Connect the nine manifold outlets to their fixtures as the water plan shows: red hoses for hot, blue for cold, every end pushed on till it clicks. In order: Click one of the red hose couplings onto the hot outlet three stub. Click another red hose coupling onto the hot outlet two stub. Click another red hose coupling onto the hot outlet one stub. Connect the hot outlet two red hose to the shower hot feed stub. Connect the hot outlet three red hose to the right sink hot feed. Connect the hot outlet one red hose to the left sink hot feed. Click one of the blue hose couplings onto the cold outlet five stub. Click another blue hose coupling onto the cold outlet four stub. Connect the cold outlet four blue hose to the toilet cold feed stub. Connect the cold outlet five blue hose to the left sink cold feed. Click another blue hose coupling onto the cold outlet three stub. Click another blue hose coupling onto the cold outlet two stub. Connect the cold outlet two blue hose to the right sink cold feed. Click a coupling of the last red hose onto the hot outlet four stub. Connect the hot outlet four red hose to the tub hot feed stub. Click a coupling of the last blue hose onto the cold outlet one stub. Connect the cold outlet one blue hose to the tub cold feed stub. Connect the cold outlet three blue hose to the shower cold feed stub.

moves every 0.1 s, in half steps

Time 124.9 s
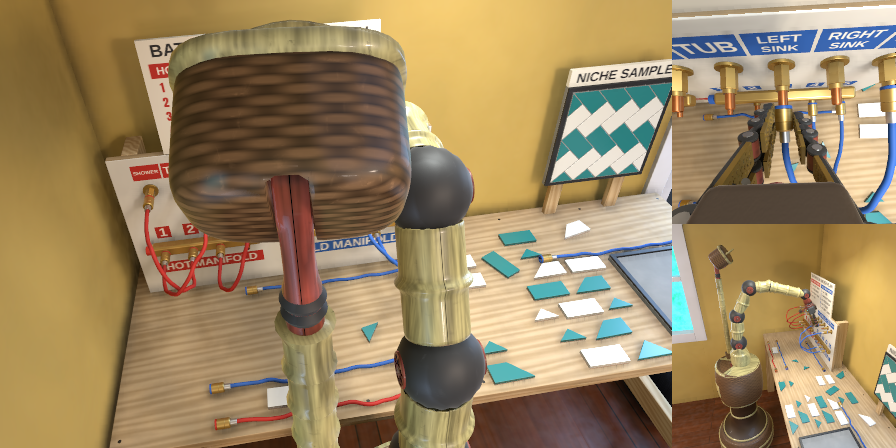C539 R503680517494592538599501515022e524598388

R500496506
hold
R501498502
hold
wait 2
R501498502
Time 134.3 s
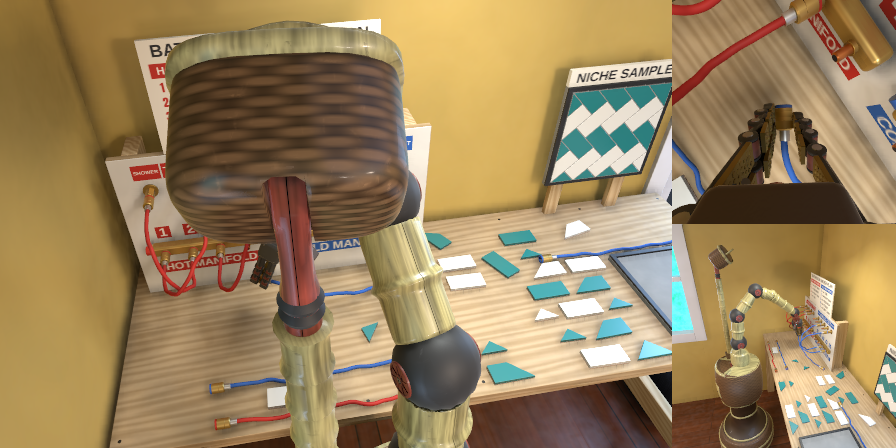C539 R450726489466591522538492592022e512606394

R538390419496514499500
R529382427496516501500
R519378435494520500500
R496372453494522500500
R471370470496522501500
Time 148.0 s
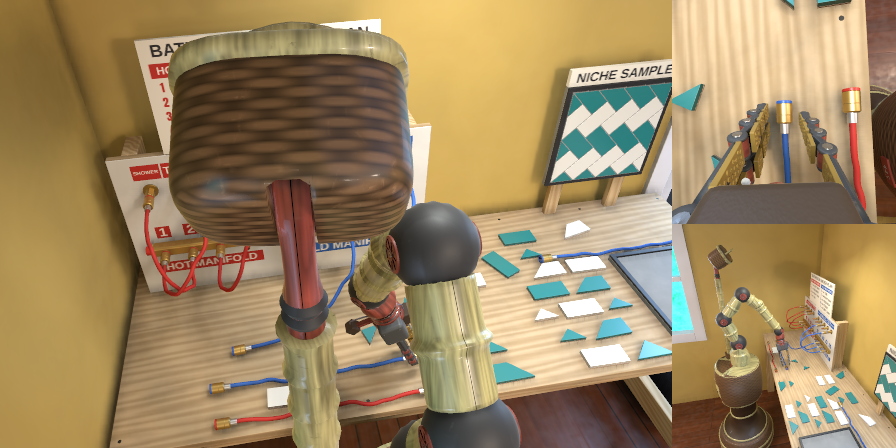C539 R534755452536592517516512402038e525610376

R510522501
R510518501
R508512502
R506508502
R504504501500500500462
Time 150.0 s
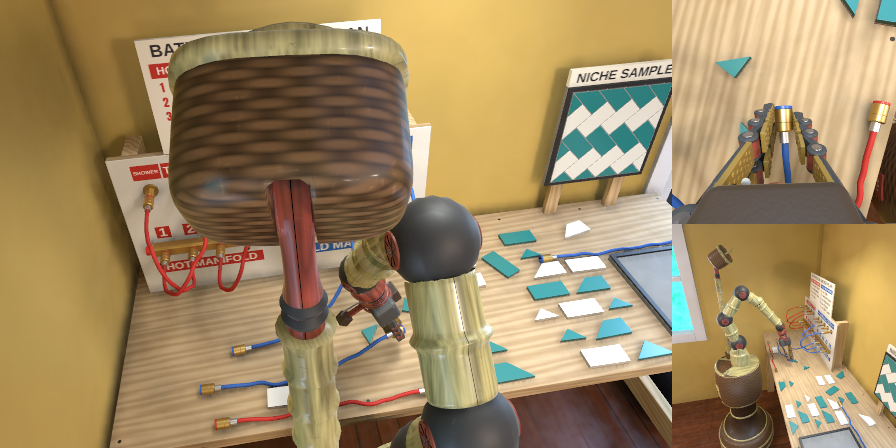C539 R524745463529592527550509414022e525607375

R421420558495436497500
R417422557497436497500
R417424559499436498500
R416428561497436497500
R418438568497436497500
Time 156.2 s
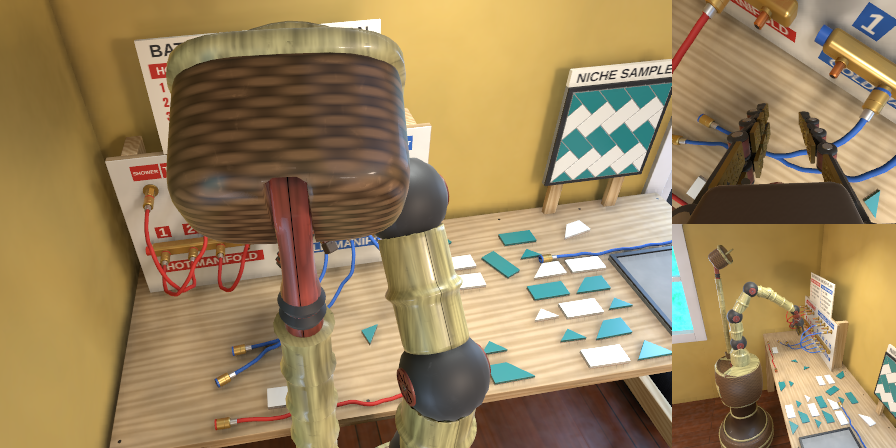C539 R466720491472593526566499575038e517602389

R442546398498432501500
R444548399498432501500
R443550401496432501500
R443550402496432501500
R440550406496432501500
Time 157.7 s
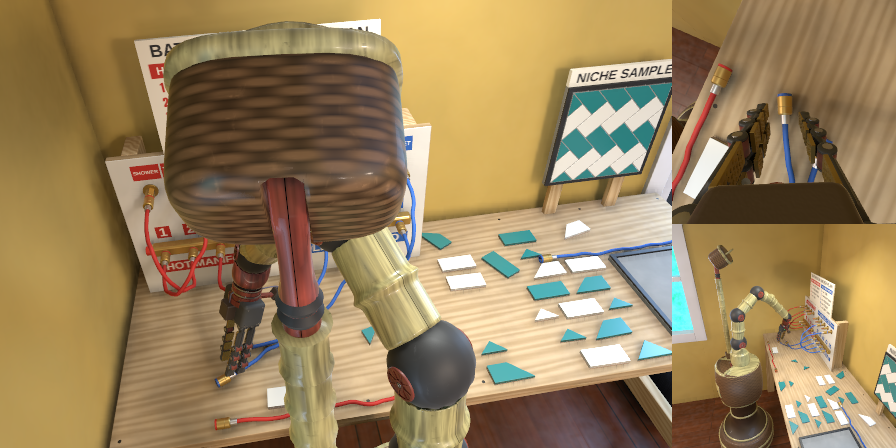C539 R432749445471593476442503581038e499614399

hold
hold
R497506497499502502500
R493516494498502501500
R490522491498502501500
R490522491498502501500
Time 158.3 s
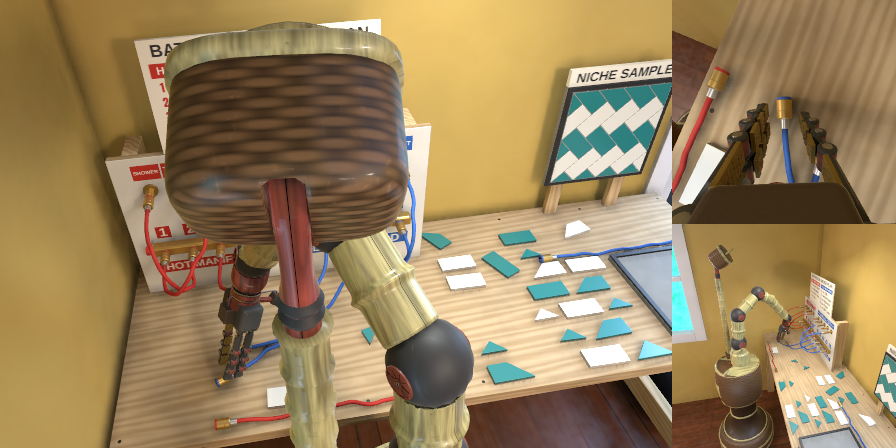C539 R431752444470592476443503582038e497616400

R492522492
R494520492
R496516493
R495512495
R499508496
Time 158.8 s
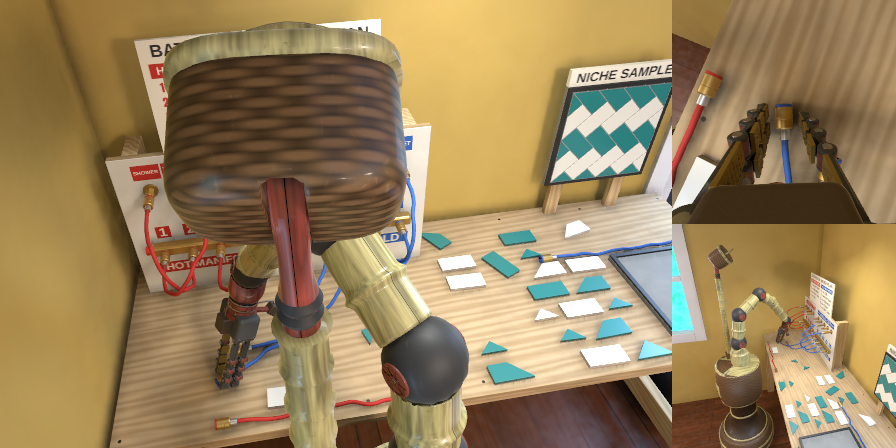C539 R428758442470592475443504582038e494619402

R501504498500502500462
hold
hold
hold
hold
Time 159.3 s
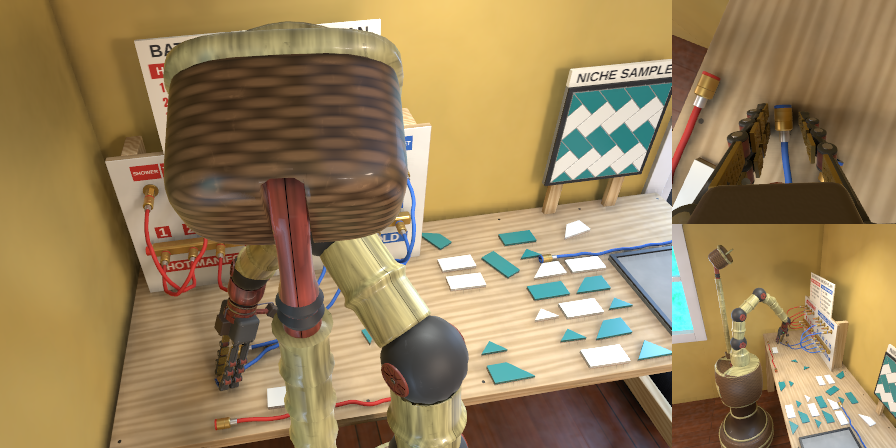C539 R428759442470592475444504583038e494619402

R501498498
hold
hold
hold
hold
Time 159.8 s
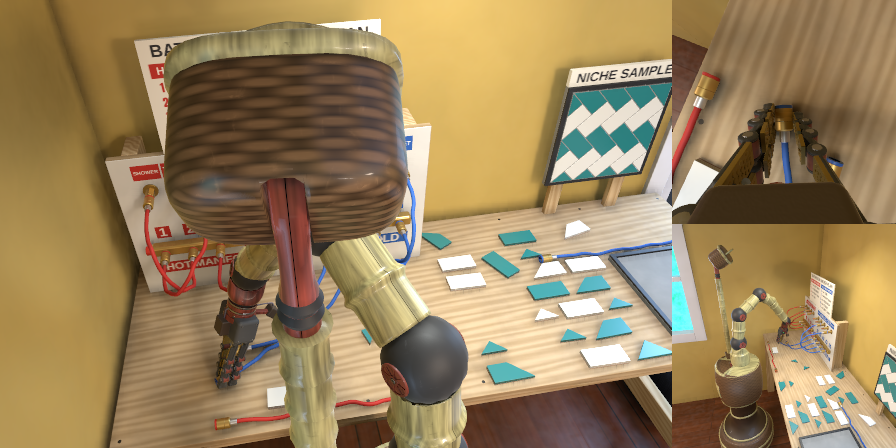C539 R428759442470592475444504583022e494619402

hold
hold
R514480504499510502500
R529460509501524502500
R551436517502536501500
R571424522500544500500
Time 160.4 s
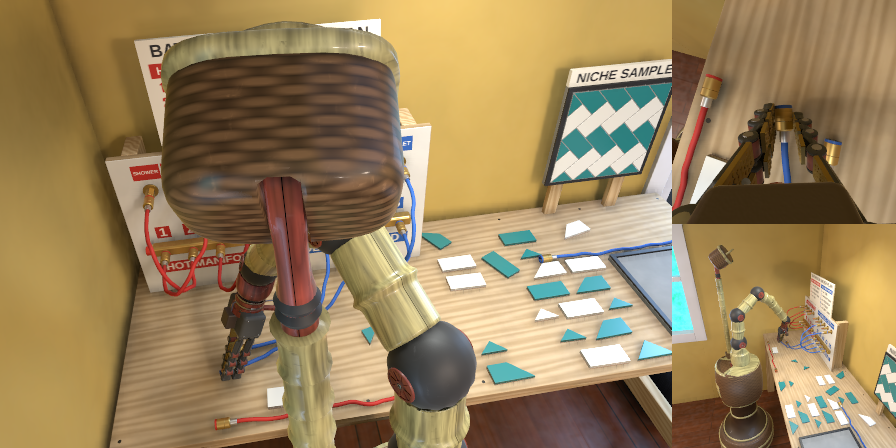C539 R433753444466592481457503590022e500614397

R583412532500550500500
R590408536501554498500
R593404541501554498500
R593404541501554498500
R592402544501554498500
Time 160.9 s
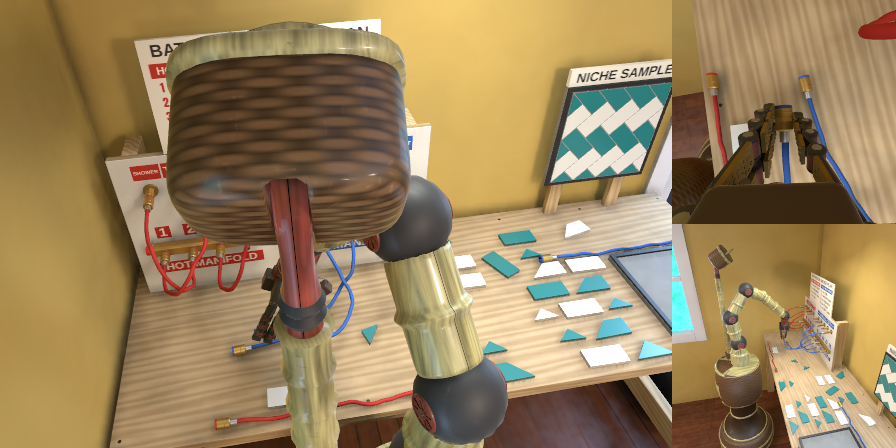C539 R455730453460592498501502600022e519603379

R589404546501556498500
R591404548501556498500
R590404550501556498500
R592404553499556496500
R591406557499556496500
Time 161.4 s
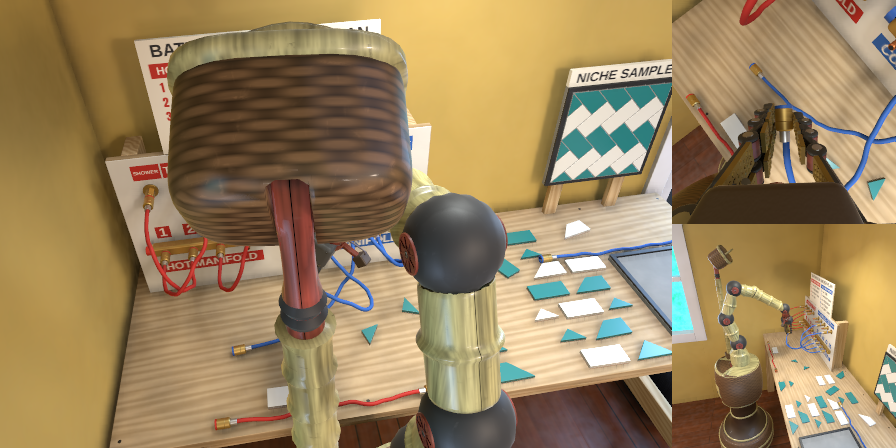C539 R478707465464592517548502588022e528598362

R590408560501558498500
R589410562502558499500
R593412565501558496500
R594418570501558496500
R594428576501558498500
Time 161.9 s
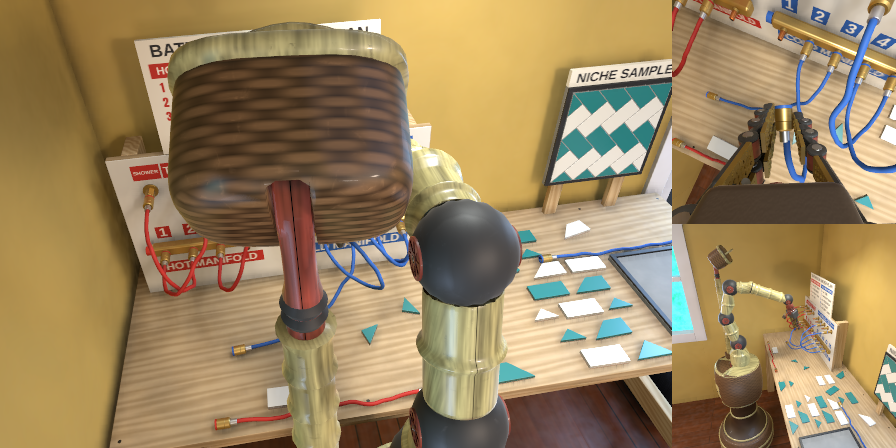C539 R498687478476592531581502558022e529596358

R594440584502556499500
R591462596503550497500
R581484604503540497500
R555506599502526499500
R529516586502514499500
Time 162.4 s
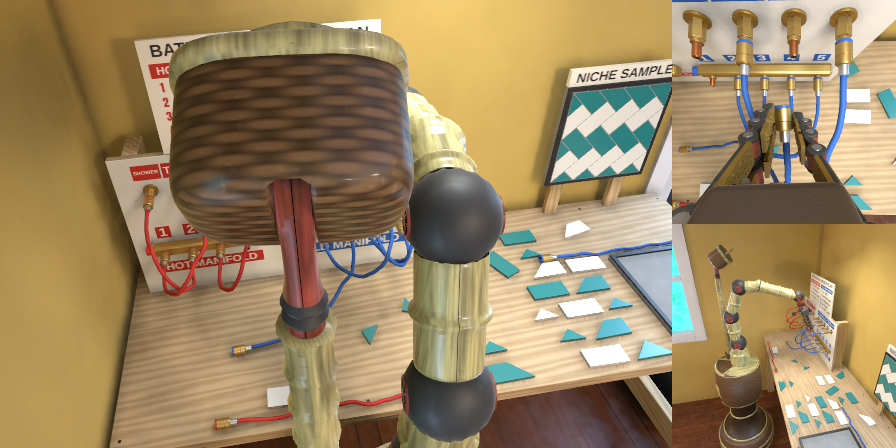C539 R520678504491592538598502519022e529596374

R509514560
R501504537
R498496516
hold
hold
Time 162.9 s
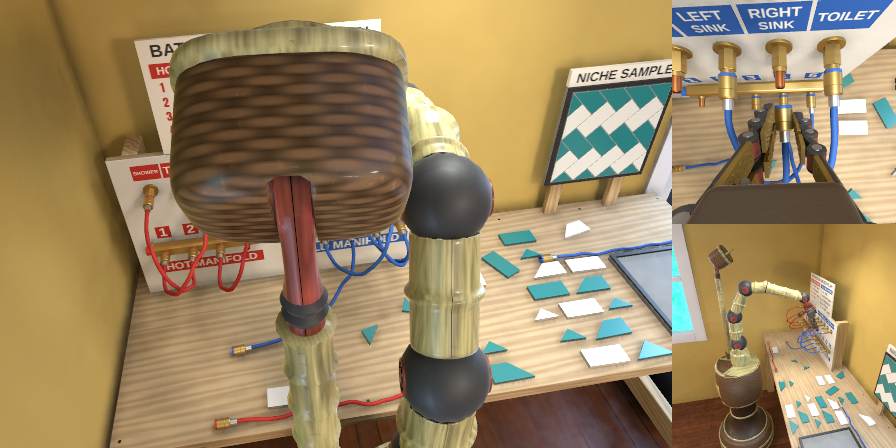C539 R521680513493592539599501516022e528597383

hold
hold
hold
hold
R499496496
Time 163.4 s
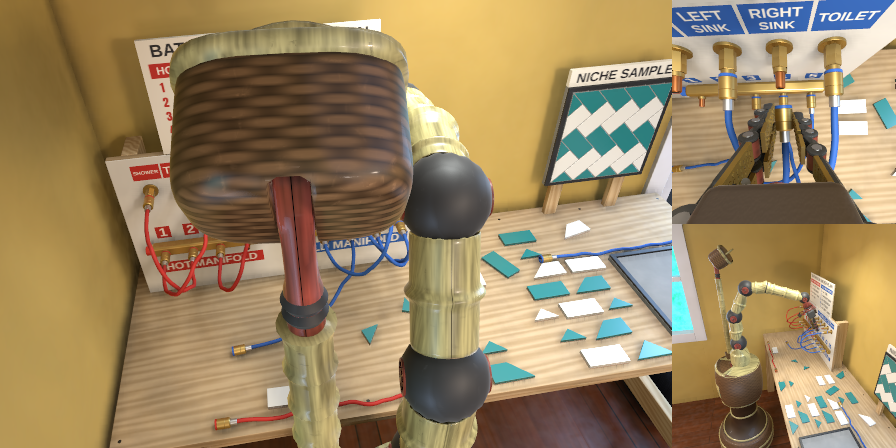C539 R521680513493592539599501517022e528597383

hold
hold
hold
R496494507500502500500
R493492519
R492492523500502500500
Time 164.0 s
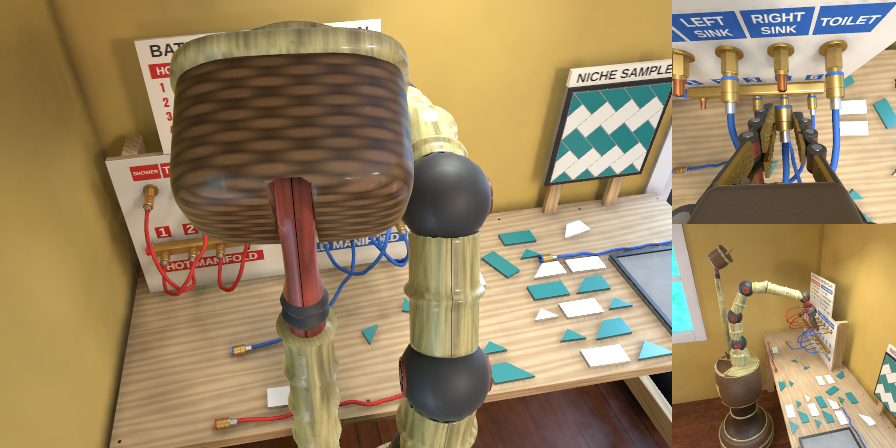C539 R520680515493592539599501516022e528598384

R496496522
R498496516
R499496512
R498496508
R498496506
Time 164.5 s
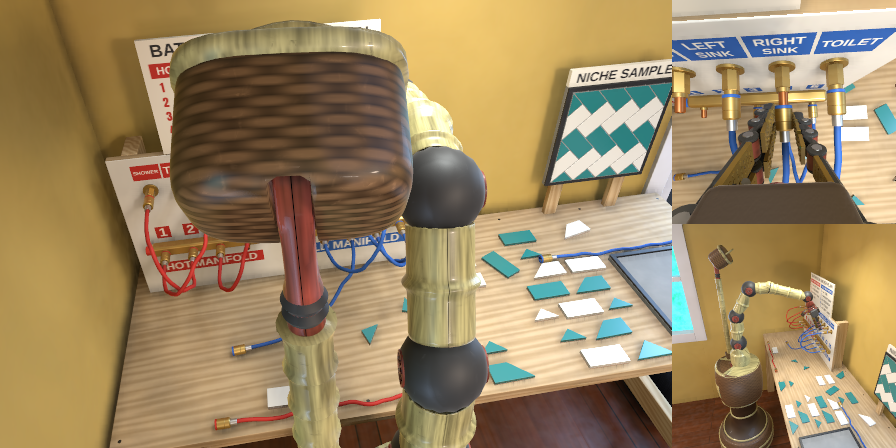C539 R519679519493592539599501515022e528599389

hold
R500496500
hold
hold
R499496502
R498496506
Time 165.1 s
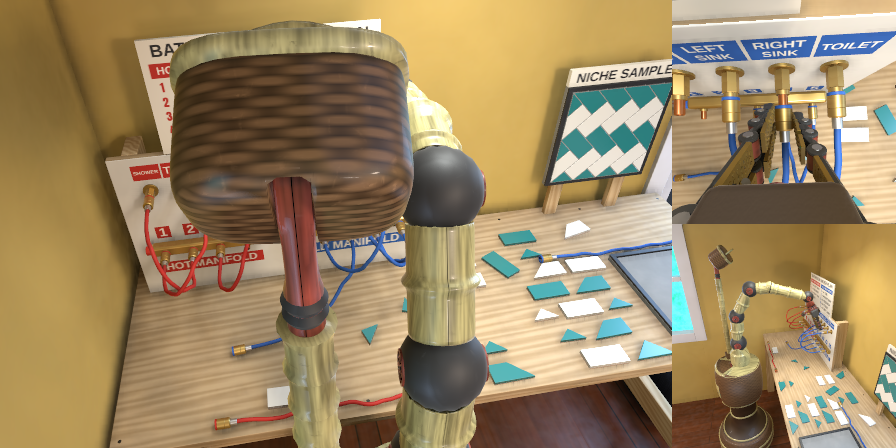C539 R519680520493592539599501515022e528599390

R497496510
R497496512
R496496514
R496496514
R496496514
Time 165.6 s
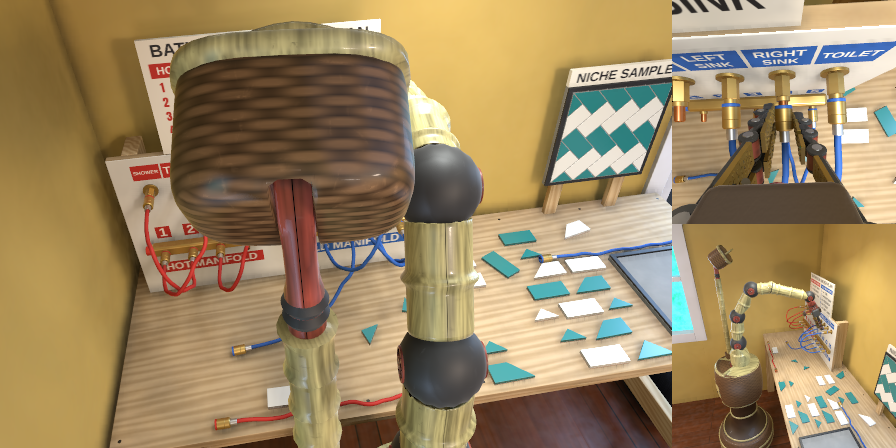C539 R519679522494592538599501515022e527600393

R497496518
R496496522
R496496524
R497496520
R501498498502500501500
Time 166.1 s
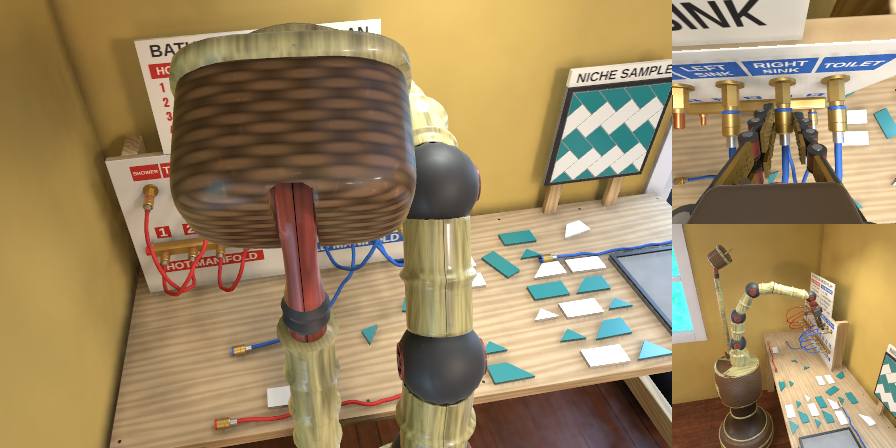C539 R519679525494592538599500515022e527601396

R502496494504500501500
hold
R502496492
hold
hold
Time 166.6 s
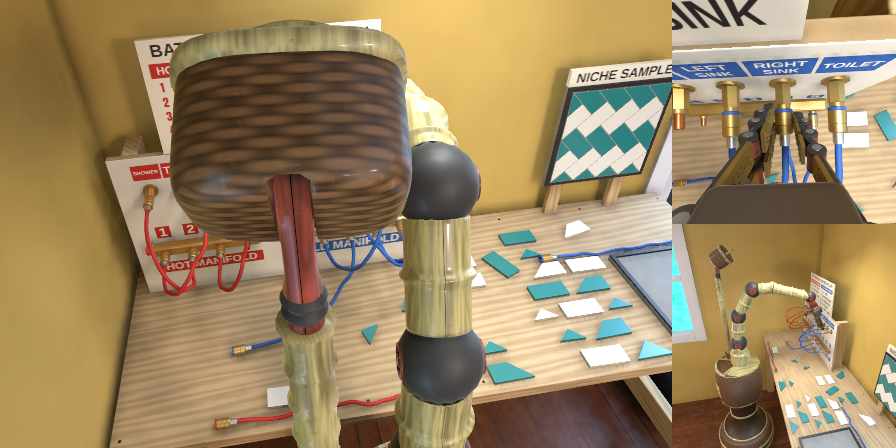C539 R519680525493592539599501516022e527600393

R502496494500500500516
hold
hold
hold
hold
R499498498
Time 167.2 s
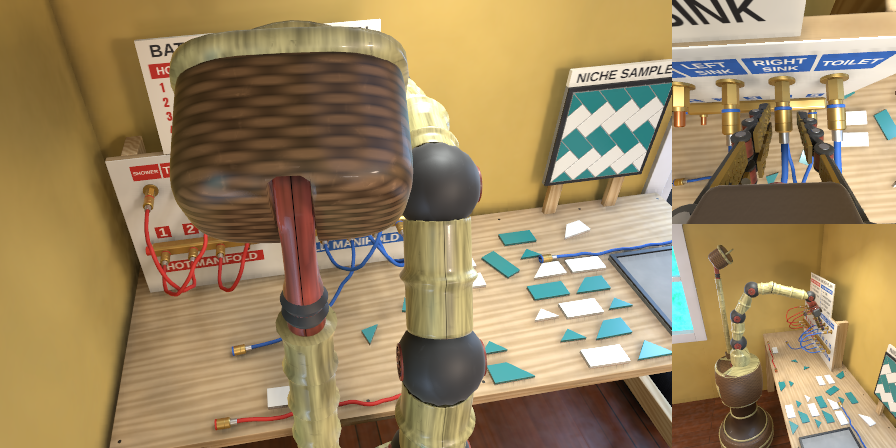C539 R519679524493592539599501516037e528600393

hold
hold
R502488494
R504470485
R498454468502496501500
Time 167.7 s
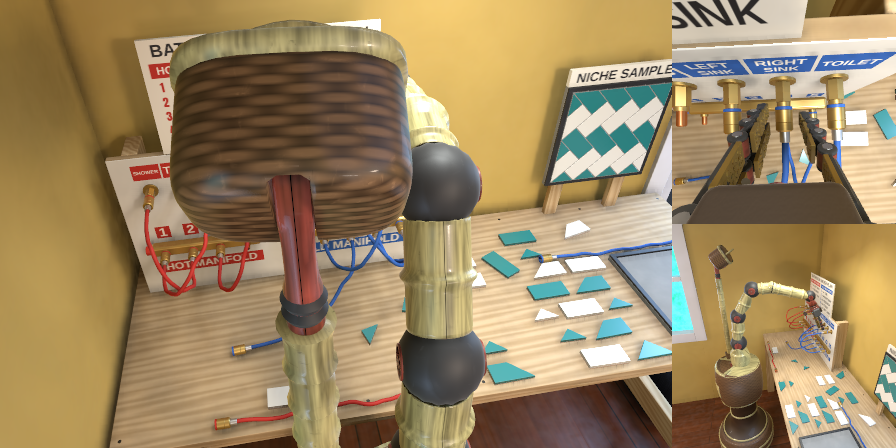C539 R519678523493592539599500516038e528600392

R478454441501486502500
R456466414499474502500
R438488395498468501500
R428510388498466501500
R423528389498464501500
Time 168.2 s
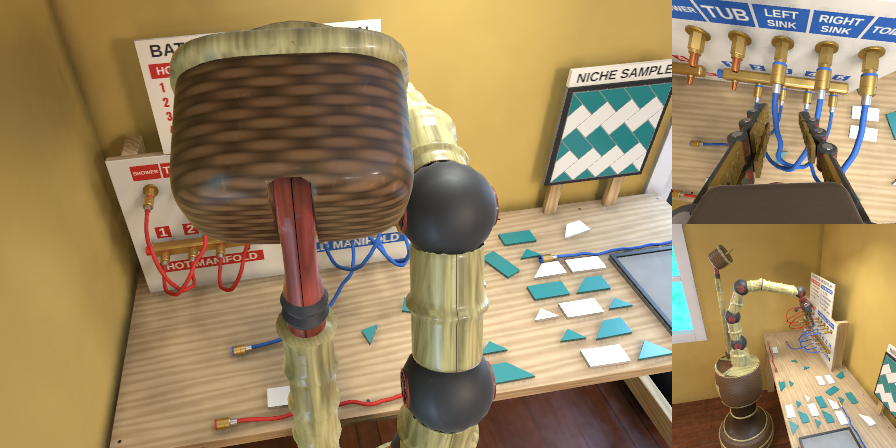C539 R507672503484592537593502535038e528596373

R424538394497462503500
R426550396495460503500
R427558400495458503500
R428568403495456503500
R429572407495454503500
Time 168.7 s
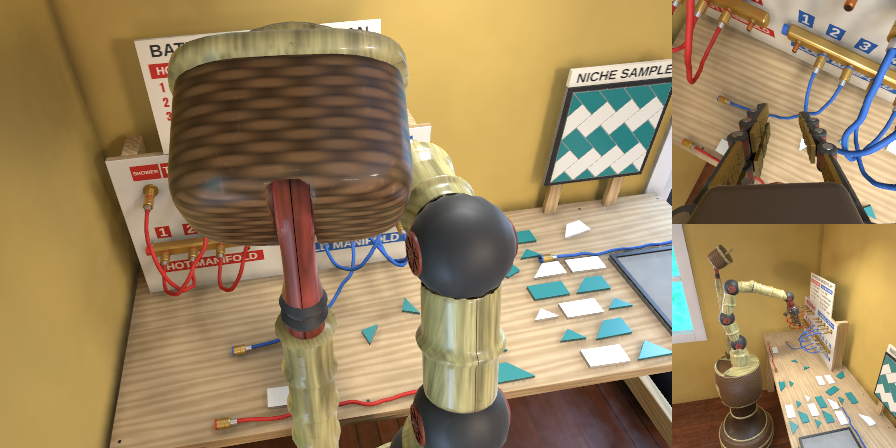C539 R488685477472592528576503565038e529596359

R430578410495454503500
R432578410495454503500
R434580411495454503500
R434582411495454503500
R434582413496454501500
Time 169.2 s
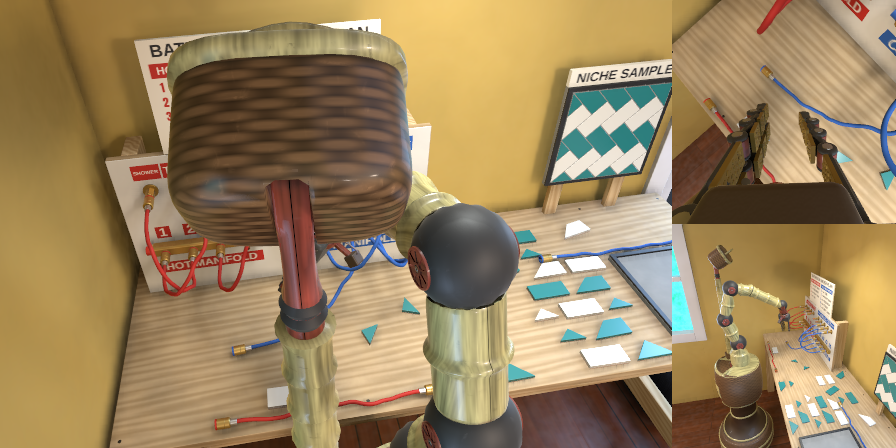C539 R470706455463592512545506589038e529597358

R436582413496454501500
R434580413496456501500
R434580413495456503500
R434580413495458503500
R436580413496462501500
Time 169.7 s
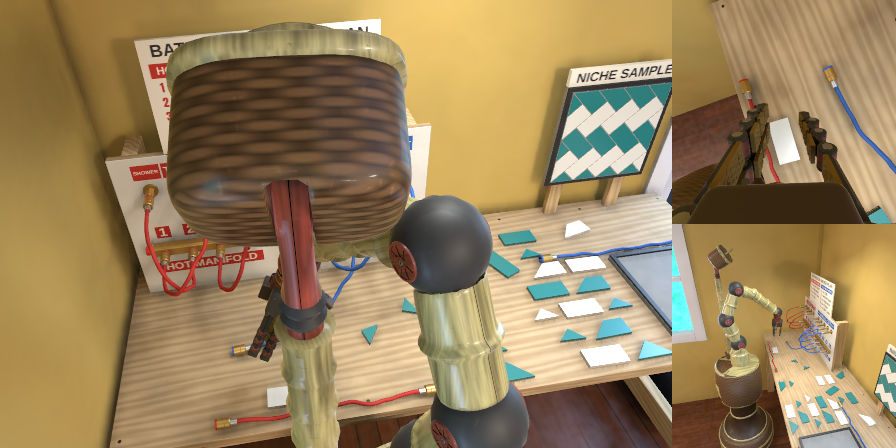C539 R453727434462592495509509599038e524600367

R435582415496464501500
R438580422496468501500
R450574439498476501500
R464560457499484502500
R479542476
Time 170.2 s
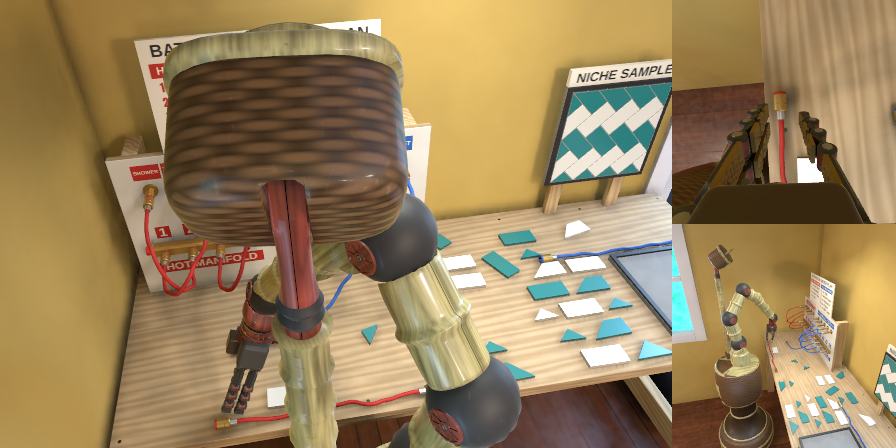C539 R438746417465592484485511598038e512606376

R491524487
R497510495499498502500
hold
hold
hold
hold
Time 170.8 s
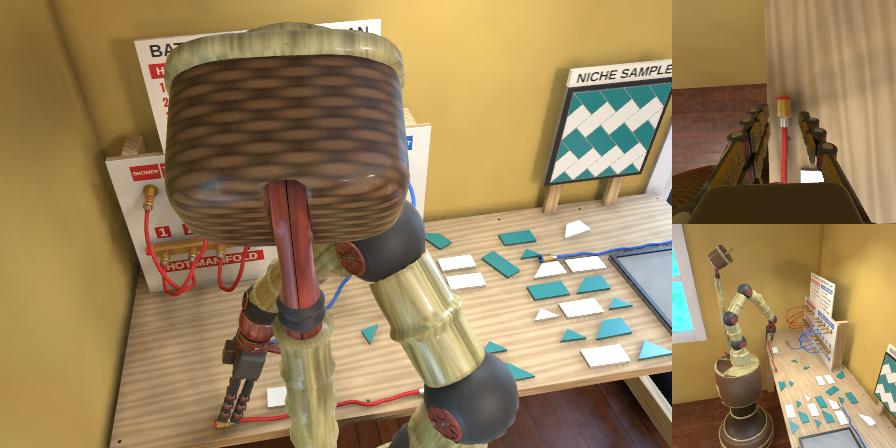C539 R436750416465592483483511598038e510607378

hold
R504496501
hold
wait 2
R499508496
R496518493498502501500
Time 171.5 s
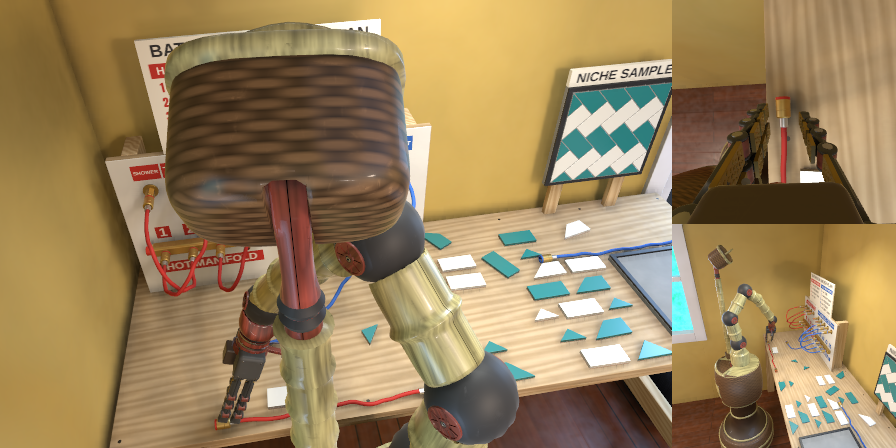C539 R436751416465592483483511598038e509608378

R492524492
R491522494
R493522494
R494522492
R496518493
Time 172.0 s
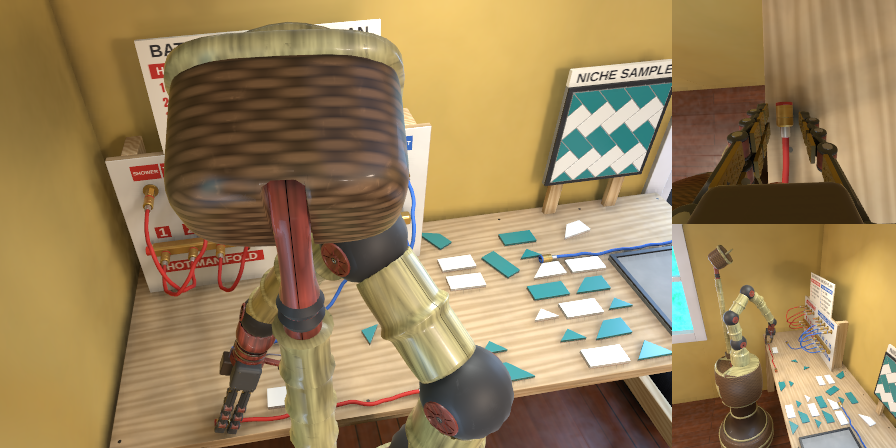C539 R434758414464592482484513598038e505611382

R495512497
R499508498
R501504498499500502462
hold
hold
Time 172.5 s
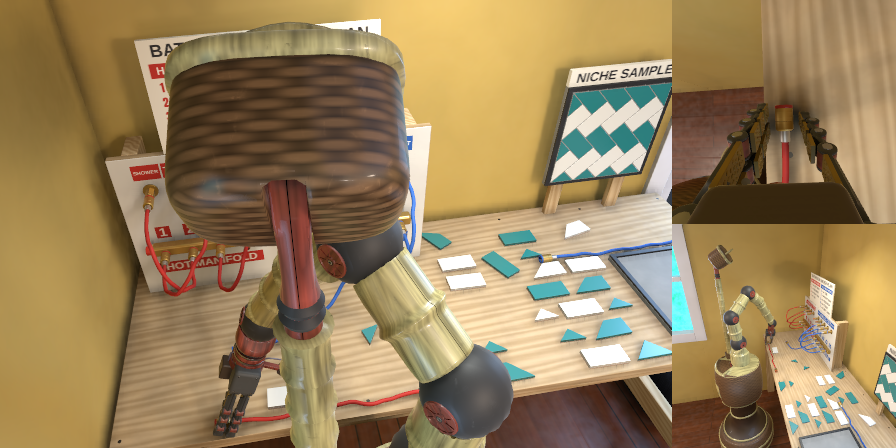C539 R433759414463591482484512598038e504612383

hold
hold
hold
hold
hold
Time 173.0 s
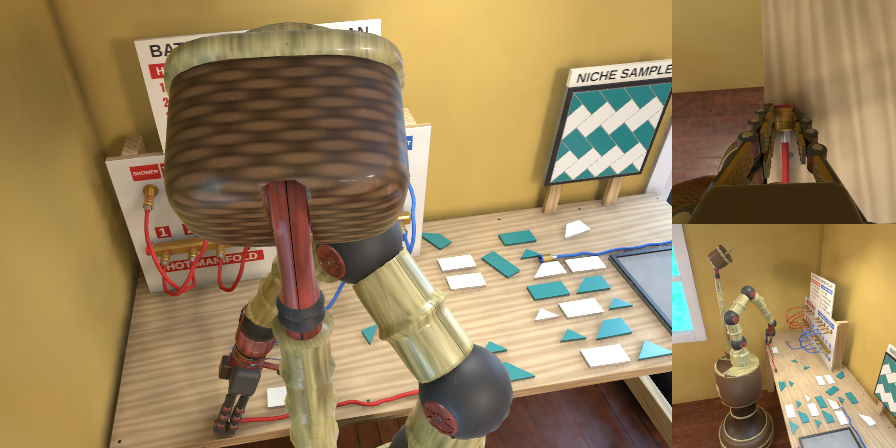C539 R433760414463591482484513598022e504612383

hold
hold
R508476502500504500500
R513452507498508499500
R513420512494518498500
R514400516488528499500
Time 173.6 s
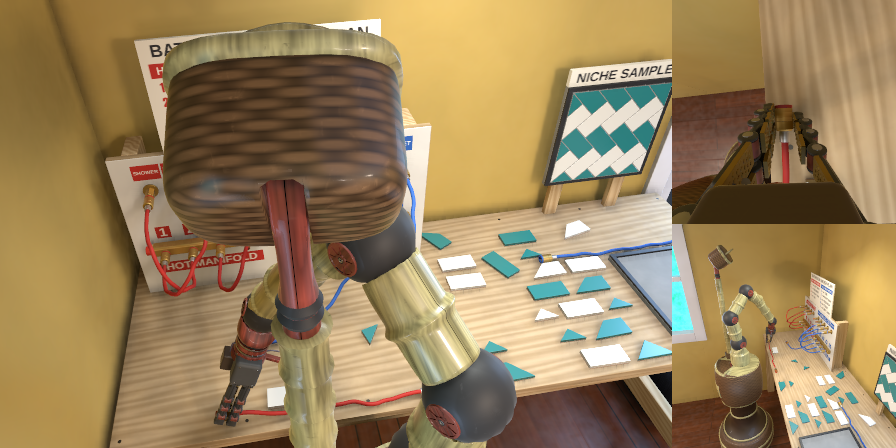C539 R434751415463591483490514598022e509608379

R516380525482540499500
R520374534477548500500
R529376547477554502500
R540386560474558504500
R552408578473562508500
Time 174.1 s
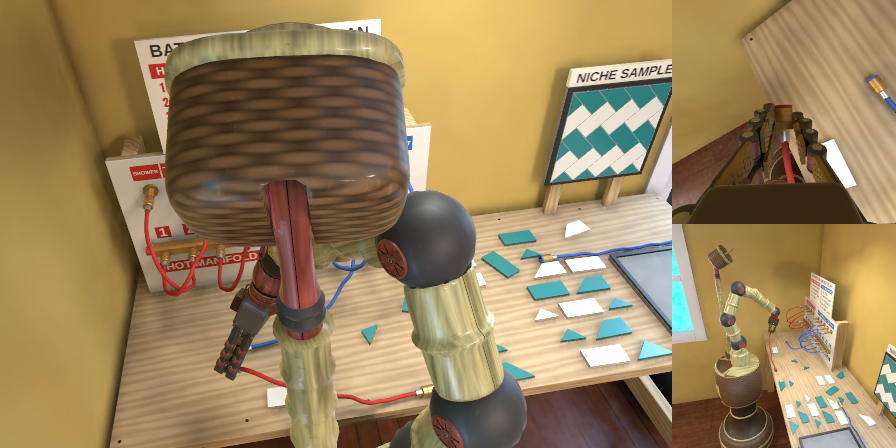C539 R441722425454587485530532590022e523600367

R560434594475564510500
R558464610478564513500
R551488623481560516500
R534510631483558516500
R517524633485558517500
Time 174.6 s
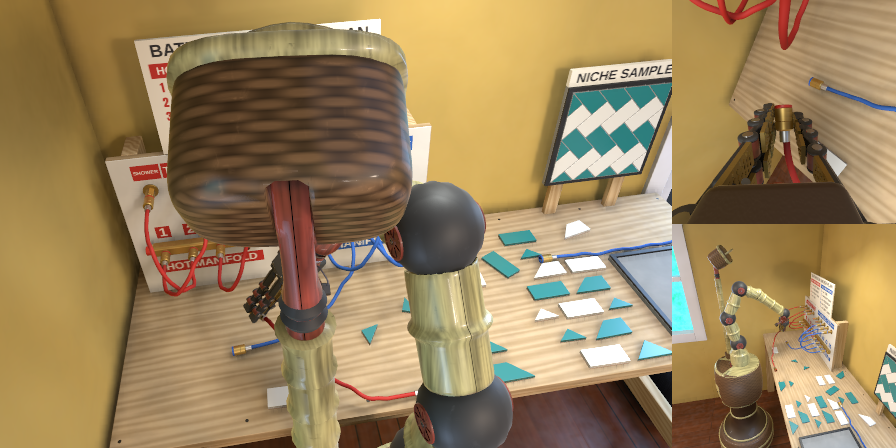C539 R453714453438578497564553556022e524600374

R495532631489556518500
R479532629493554519500
R465530627495550519500
R458524621495546517500
R460518605498536514500
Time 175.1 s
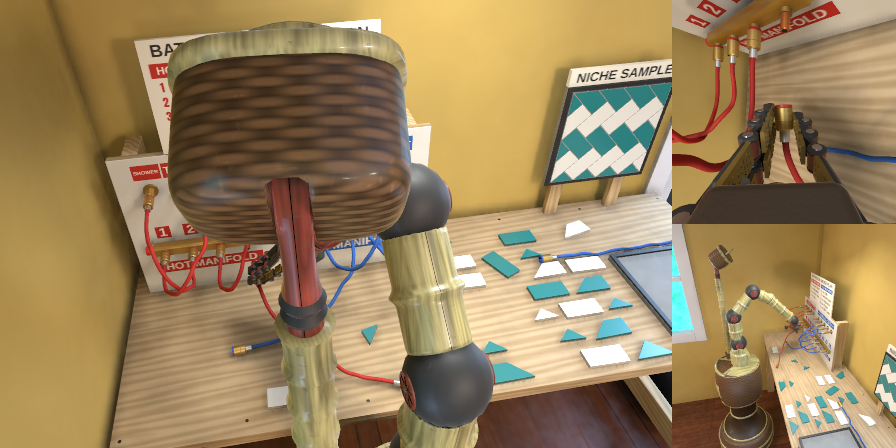C539 R447722486430569519571567520022e518608395

R468508585499526510500
R481502557500516506500
R490498537
R498498516501504502500
R500498506
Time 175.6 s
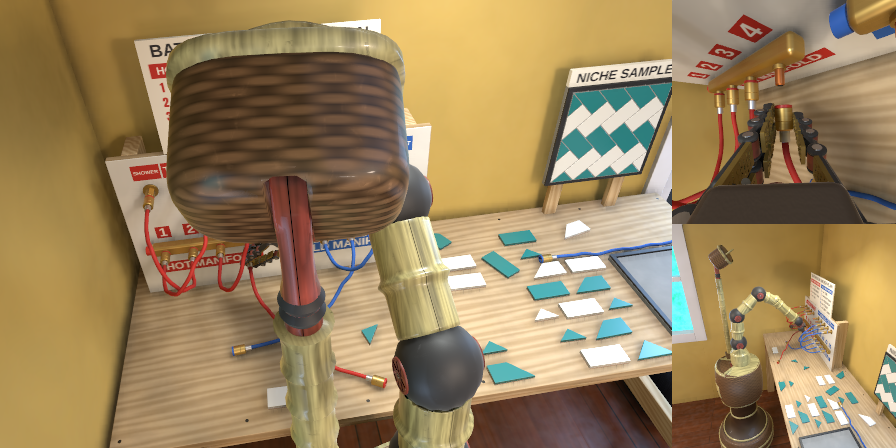C539 R442723500430566527570570511022e515612403

hold
hold
hold
R497494510
R494490521
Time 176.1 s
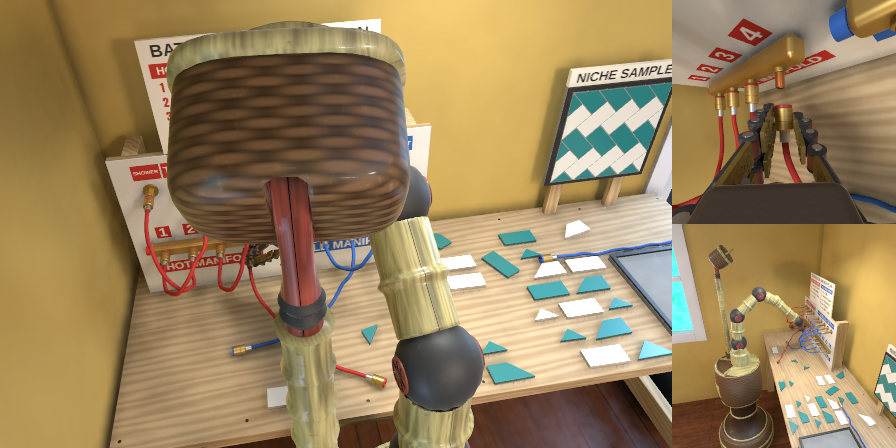C539 R442724501430565528570571511022e515612403

R495492526
R498494524
R499496518
R500492515
R502494509
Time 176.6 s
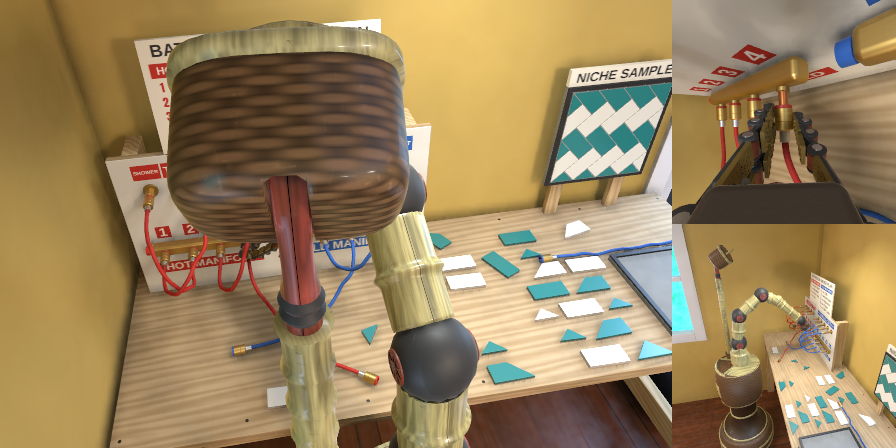C539 R440723507430566528570571511022e514613407

R500496506
hold
R502496501
hold
hold
R501496502
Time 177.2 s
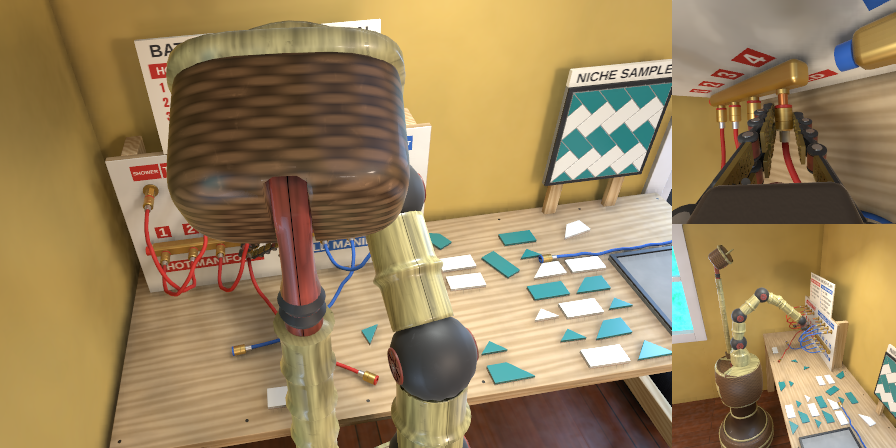C539 R440723507430565528570571511022e513614408

R500496506
R499496510
R498496514
R498496516
R498496514
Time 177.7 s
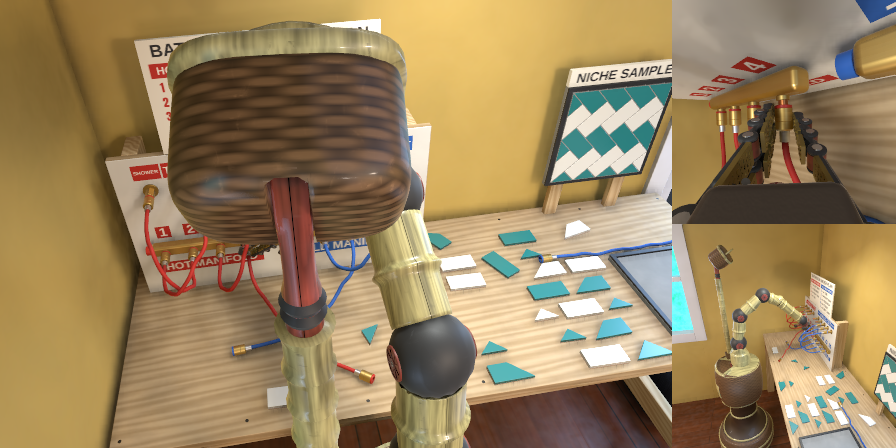C539 R440723510430566527570571511022e513615410

R498496514
R499496518
R498496522
R497496526
R498496524
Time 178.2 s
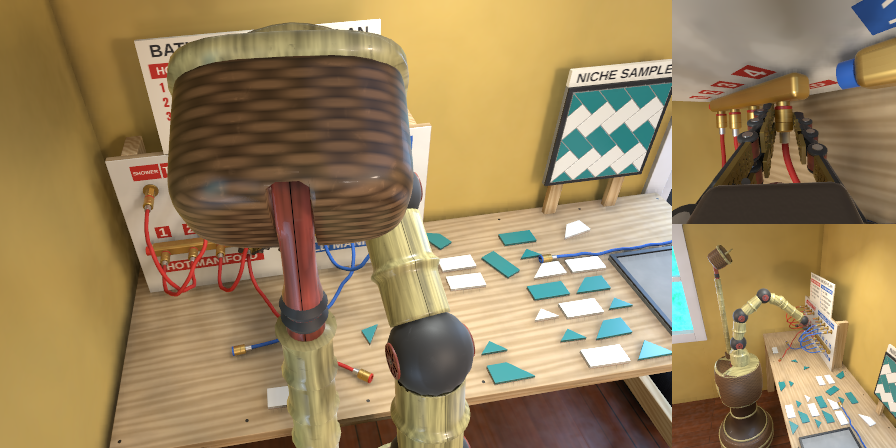C539 R439723512429566526570571511023e512616413

R502496499500500500500
R503496497502502501500
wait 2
R502496499500502500500
hold
R502496499500502500516
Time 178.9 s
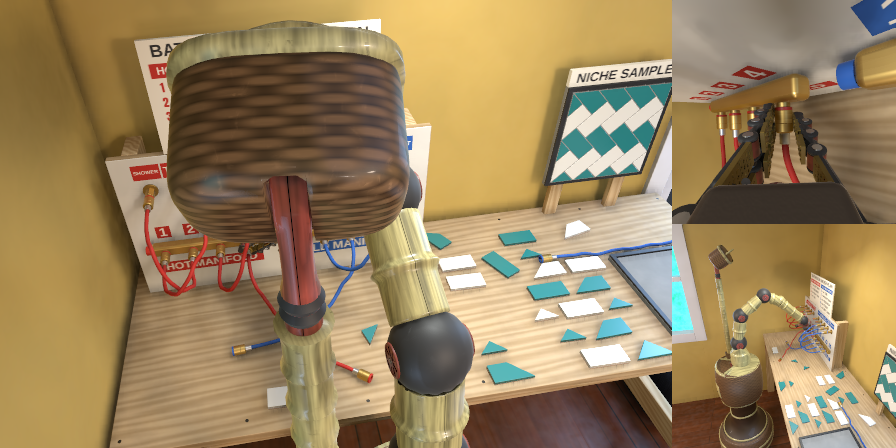C539 R439723512429565527570571511022e513615412

hold
hold
hold
hold
R502494499
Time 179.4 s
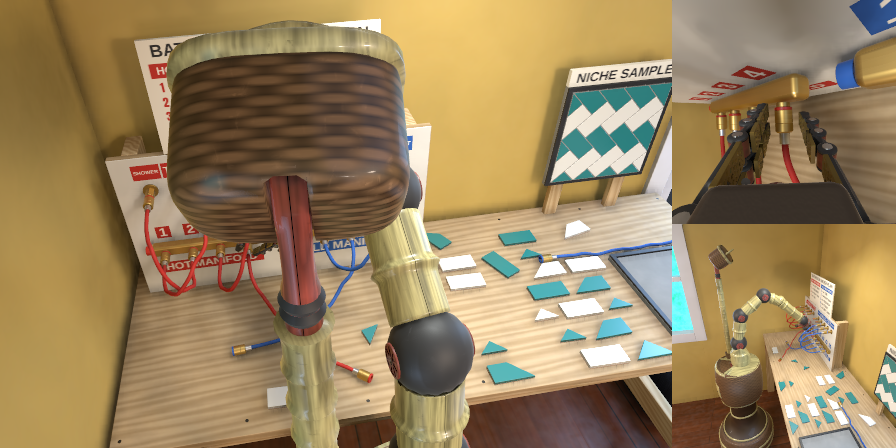C539 R439723512430566528570571510038e513615411

R505494497
R517484492
R533468486
R553444481501506498500
R566428476501514496500
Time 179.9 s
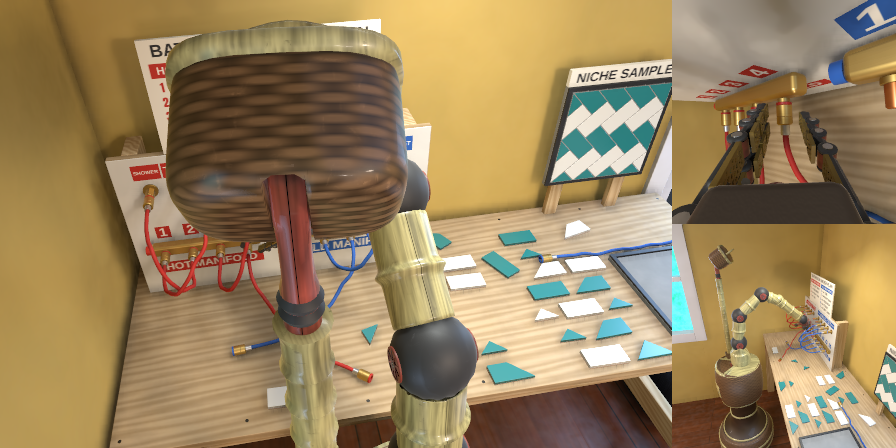C539 R445718509430566529570570509038e516612406

R573412473500528492500
R577404473497542487500
R571408473496546484500
R561420472494544484500
R555436473493544486500
